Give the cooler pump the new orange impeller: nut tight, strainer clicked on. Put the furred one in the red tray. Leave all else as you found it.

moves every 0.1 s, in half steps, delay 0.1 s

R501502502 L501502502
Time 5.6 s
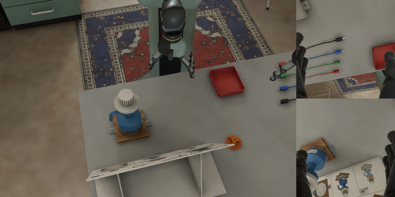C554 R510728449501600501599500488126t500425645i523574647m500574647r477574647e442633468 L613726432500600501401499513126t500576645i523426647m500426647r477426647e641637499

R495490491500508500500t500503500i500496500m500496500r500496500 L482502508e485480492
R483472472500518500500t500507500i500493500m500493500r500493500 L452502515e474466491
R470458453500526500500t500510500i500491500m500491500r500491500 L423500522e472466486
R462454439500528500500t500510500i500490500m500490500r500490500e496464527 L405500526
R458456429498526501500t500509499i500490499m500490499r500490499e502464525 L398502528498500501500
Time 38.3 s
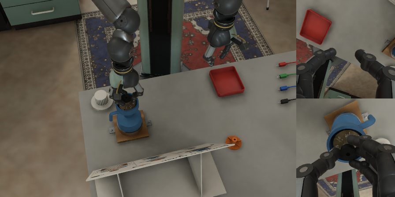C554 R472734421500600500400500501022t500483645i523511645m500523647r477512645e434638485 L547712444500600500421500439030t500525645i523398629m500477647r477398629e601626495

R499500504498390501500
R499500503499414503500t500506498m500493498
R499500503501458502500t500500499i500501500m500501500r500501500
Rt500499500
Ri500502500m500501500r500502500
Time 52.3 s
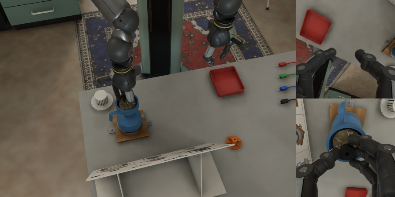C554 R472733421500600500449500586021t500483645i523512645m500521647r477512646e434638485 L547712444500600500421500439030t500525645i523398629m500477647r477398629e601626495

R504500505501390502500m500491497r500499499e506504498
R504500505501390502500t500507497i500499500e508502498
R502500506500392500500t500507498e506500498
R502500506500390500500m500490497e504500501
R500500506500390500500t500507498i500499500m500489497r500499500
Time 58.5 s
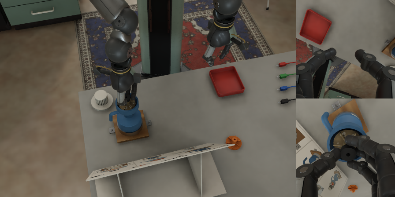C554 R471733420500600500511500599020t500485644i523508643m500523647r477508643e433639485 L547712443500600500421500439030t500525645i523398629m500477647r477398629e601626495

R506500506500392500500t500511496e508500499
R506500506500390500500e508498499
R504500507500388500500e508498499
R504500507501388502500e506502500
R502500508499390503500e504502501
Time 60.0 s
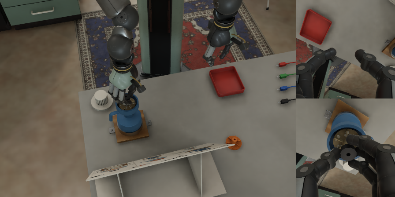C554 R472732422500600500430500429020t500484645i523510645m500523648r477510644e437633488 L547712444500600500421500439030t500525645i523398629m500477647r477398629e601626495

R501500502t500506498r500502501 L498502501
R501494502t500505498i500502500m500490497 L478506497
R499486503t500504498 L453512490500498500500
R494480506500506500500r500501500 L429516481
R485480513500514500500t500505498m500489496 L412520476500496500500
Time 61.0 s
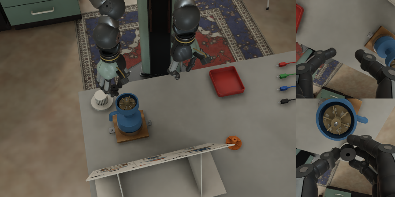C554 R460727429500600500419500441020t500484644i523511644m500522647r477511644e424627493 L516718435501600500423501437030t500525645i523398629m500477647r477398629e575627480

R411508558500522500500e391522528 L404522474
R413510555502522499500t500508497m500486496e403524531 L401522473498498501500
R420508551503522501500e424514537 L403522472498498501500
R438504543501522502500t500507498i500501501m500488497r500501501 L408522475
R456504533501520502500t500506498 L417518478499498503500
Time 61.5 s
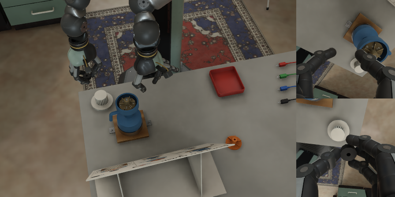C554 R436728444501600500408500460020t500485644i523510644m500523647r477510644e396631503 L488724426501600500424501435030t500525645i523398629m500477647r477398629e547633474

R478502517501512502500m500487496 L434514483
Rt500505498i500501500m500489497r500501500 L452512488498498501500
Rt500504499i500501500r500501500 L475508493498498501500
Rt500503499i500502500m500490497r500502500
Rm500489496
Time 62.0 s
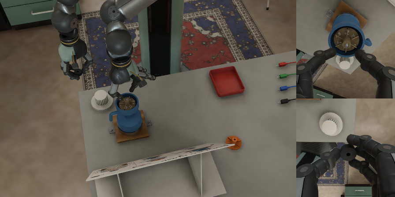C554 R430729448500600500405500469021t500484645i523511645m500523648r477512645e391631507 L471727422500600500426500433030t500525645i523398629m500477647r477398629e527641474

Rm500489497
Rt500506498i500499500m500489497r500499500
Rt500509497i500498500m500489497
Rt500510496m500488496r500498499 L505510503
L504528501
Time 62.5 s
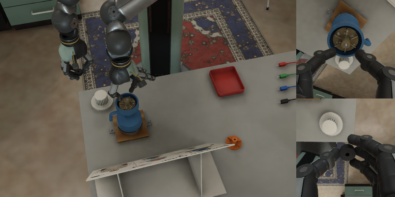C554 R430729448500600500405500469021t500483645i523512645m500521647r477512645e391631507 L471727422500600500426500433030t500525645i523398629m500477647r477398629e528641474

R503502501t500508498m500489497r500499500 L504538501
Rt500507498m500488496 L503534503
L503526503
Rt500506498i500501500m500489497r500501500 L503522503
Rt500505498m500490497 L503516503
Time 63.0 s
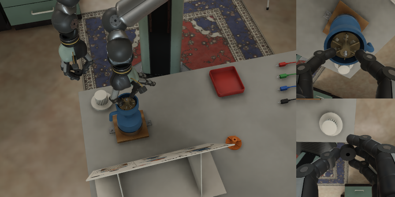C554 R430729447500600500405500468020t500484645i523511645m500522647r477511645e391631507 L471735421500600500426500433030t500525645i523398629m500477647r477398629e528644472

Rt500504498r500502500
Rt500504499i500501501m500491498
Rt500505498i500501500m500490497 Lt500498500m500502500
Rt500508498i500499500m500489497r500499500 Lt500495500m500505500
Lt500495500m500505500
Lt500495500m500505500
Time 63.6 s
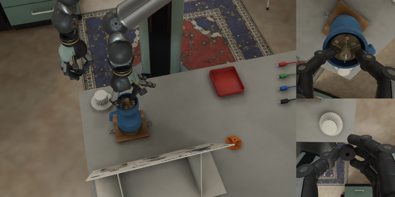C554 R430729448500600500405500468021t500483645i523512645m500522647r477513645e391631507 L471737421500600500426500433027t500523645i523398629m500479647r477398629e528645472

Rt500506498 Lt500495500m500505500
Rt500505498i500501500m500490497r500501500 Lt500495500m500505500
Rt500503499i500502501m500491498r500502501 Lt500495500m500505500
Rm500492498 Lt500497500m500502500
Rt500503499i500502501 Lt500496498i500501501m500508497r500501501
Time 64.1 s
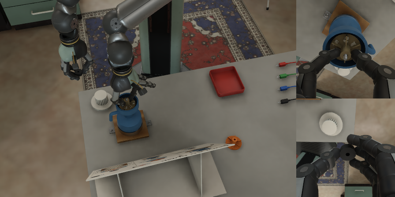C554 R430729448500600500405500468021t500483645i523512645m500522647r477513645e391631507 L471737421500600500426500433014t500517645i523398629m500485647r477398629e528645472

Rm500493498 Lt500491496i500506505m500515493r500506505
Rt500503499r500501500 Lt500488494m500520490
Ri500501500 Lt500488495i500506505m500519492r500506505
Lt500488495i500506505m500519492r500506505
Li500507505r500507505
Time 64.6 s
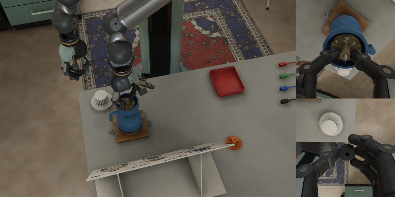C554 R430729448500600500405500468022t500482645i523513646m500522648r477514646e391631507 L471737421500600500426500433011t500515644i523403634m500486646r477403634e528645472

Rt500504499m500492498 Li500507505r500507505
Rt500505498i500499500r500499500 L503500503i500506504r500506504
L503490503i500506504r500506504
L503478503
L503472503
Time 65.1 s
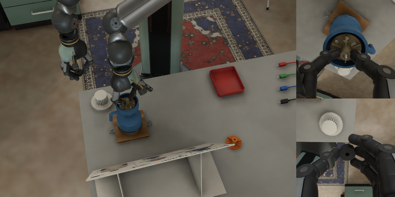C554 R430729448500600500405500468021t500483645i523513646m500522648r477514646e391631507 L471736421500600500426500433011t500515644i523413641m500486646r477412641e528645472

L503472503
L503472503
L506474504
L513474508
L526476515
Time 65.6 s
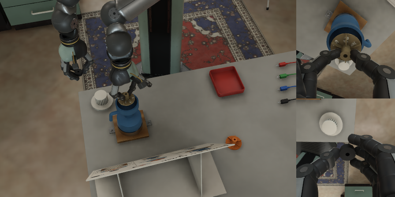C554 R430729448500600500405500468021t500483645i523513646m500522648r477514646e391631507 L471728422500600500426500433011t500515644i523415643m500486646r477415643e528641474

L548490527
L569508539
L584522545
L591530549
L591532549
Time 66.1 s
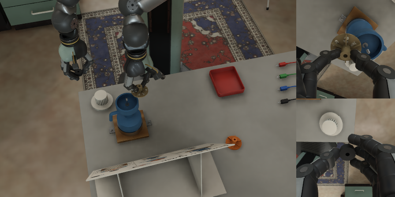C554 R430729448500600500405500468021t500483645i523513646m500522648r477513646e391631507 L485727429500600499426499433011t500515644i523415643m500486646r477415643e546635472

L589534549
L589536549e584500507
L589536549502500499500
L589534549
L591536549
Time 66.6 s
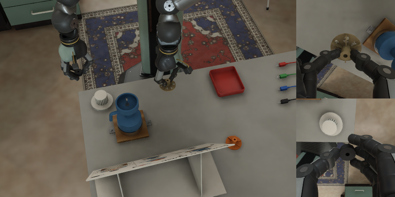C554 R430729448500600500405500468021t500483645i523513646m500522648r477513646e391631507 L509736442500600499426499433011t500515644i523415643m500486646r477415643e573636473

L591536549
L591536549
L589536549
L589536549e581536531
L589536549500502500500e583542536
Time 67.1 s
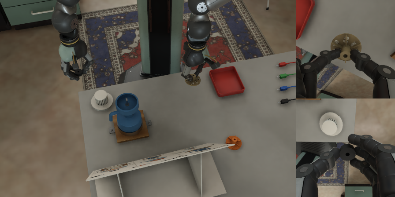C554 R430729448500600500405500468021t500483645i523513646m500522648r477513646e391631507 L533745455500600500426500433011t500515644i523415643m500486646r477415643e597641480

L591536549
L591536549
L589538547501500497500
L584540545
L574540541e563560558
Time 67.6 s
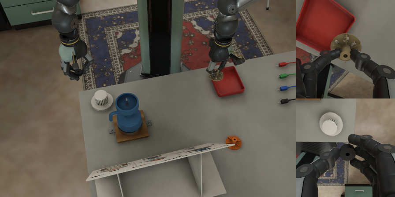C554 R430729448500600500405500468021t500483645i523513646m500522648r477513646e391631507 L557754467499600500425500434011t500515644i523415643m500486646r477415643e620654493

L557538532e549554547
L538534521e526530529
L520522510
hold
hold
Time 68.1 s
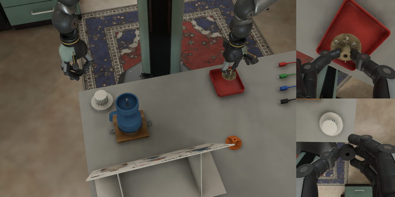C554 R430729448500600500405500468021t500483645i523513646m500522648r477513646e391632507 L570763474500600500425500434011t500515644i523415643m500486646r477415643e631665505

hold
L502524499
L502544499e495524485
L502546499
L503538501
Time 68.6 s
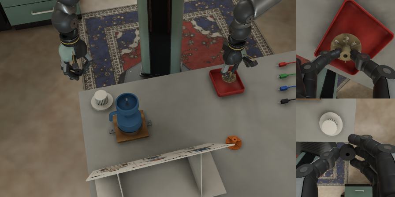C554 R430729448500600500405500468021t500483645i523513646m500522648r477513646e391632507 L570767474500600500425500434011t500515644i523415643m500486646r477415643e631668503

L503526501e501514496
L501518502t500491497m500515494e501516497
Lt500497499m500505498
Lt500501500m500499500
hold
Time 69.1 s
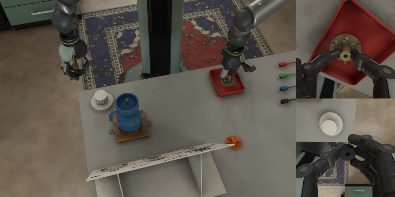C554 R430729448500600500405500468021t500483645i523513646m500522648r477513646e391631507 L570773474500600500425500434012t500515644i523415643m500486646r477415643e631672502

Lt500501500
Lt500501500m500499500
Lt500503500m500497500
Lt500508500i500494496m500493500r500494496
Lt500508500i500491494m500493500r500491494
Lt500506500i500490493r500490493
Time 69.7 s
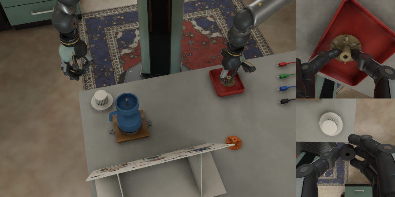C554 R430729448500600500405500468021t500483645i523513646m500522648r477513646e391632507 L570773474500600500425500434020t500520645i523414642m500482646r477414642e631672502

L503502501i500491493r500491493
Lt500501500i500491493r500491493
Li500493494r500493494
Li500495496r500495496
hold
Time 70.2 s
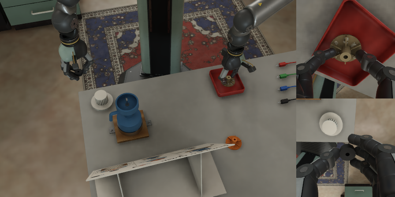C554 R430729448500600500405500468021t500483645i523513646m500522648r477513646e391631507 L570773474500600500425500434031t500525645i523399631m500477647r477399631e631672502

Li500497497r500497497
Li500499499r500499499
L501500502i500499499r500499499
L501488502i500498498r500498498
L502472499
L502464487
L499462471
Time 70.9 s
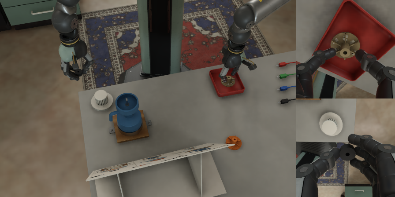C554 R430729448500600500405500468021t500483645i523513646m500522648r477513646e391631507 L570769474500600500425500434031t500525645i523399631m500476647r477399631e631671503

L496472442
L495482420500502500500
L495492407e461474450
L495498405e456478447
L494502403e451484446
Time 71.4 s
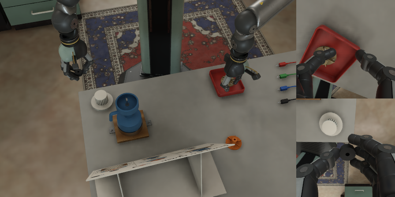C554 R430729447500600500405500468021t500483645i523513646m500522648r477513646e391631507 L568763454500600500424500435031t500525645i523399631m500476647r477399631e625666496

L494504403e449490447
L494504403e445494446
L494504403e441494447
L495504405e435498447
L495504405e432498450
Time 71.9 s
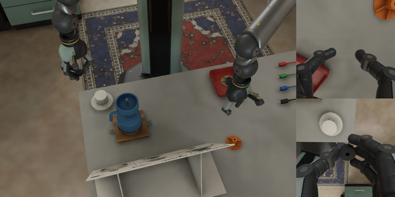C554 R430729448500600500405500468021t500483645i523513646m500522648r477513646e391631507 L566764427500600501424501434031t500525645i523399631m500476647r477399631e612664481

L496504409
L497504417
L496504434
L497502453
L501500477
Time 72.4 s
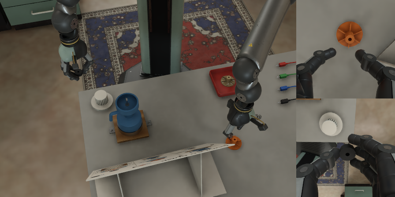C554 R430729447500600500405500468021t500483645i523513646m500522648r477513646e391631507 L565765405500600501424500435031t500525645i523399631m500476647r477399631e594665470

L503500495498502501500
hold
hold
L504520501
L506538500
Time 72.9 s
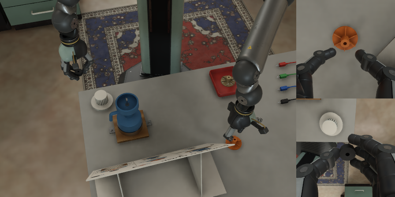C554 R430729448500600500405500468021t500483645i523513646m500522648r477513646e391631507 L565765403500600500424500435031t500525645i523399631m500476647r477399631e591666468

L507540502
L505530503
L503524503
L501520504
L501512502
